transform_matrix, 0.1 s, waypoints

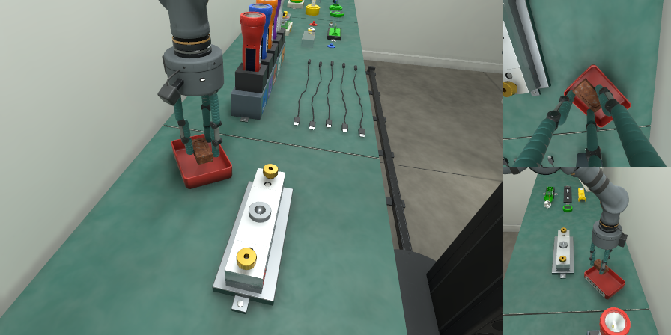R 682 95 83, -1 0 -100, 81 58 -1, 49. Camera 472 563 462, 16 -73 -66, -97 -24 2
matrix: -0.583 0.813 -0.014 0.682 0.813 0.583 0.004 0.095 0.011 -0.009 -1.000 0.083; gripper: 0.049

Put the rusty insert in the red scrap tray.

matrix: -0.600 0.800 -0.005 0.691 0.800 0.600 0.002 0.077 0.005 -0.002 -1.000 0.076; gripper: 0.040
